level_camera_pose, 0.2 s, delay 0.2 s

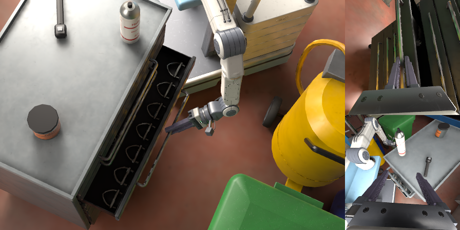R -194 1463 1191, 37 67 -64, -92 17 -35, 80. L 122 1963 632, -85 44 -27, -50 -84 22, 12. Camera 1999, 6 94 33, 100 -7 0
R451866548537567436408517465080 L530991408415544473450416522012

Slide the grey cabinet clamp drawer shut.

L512991417414544474450416522000
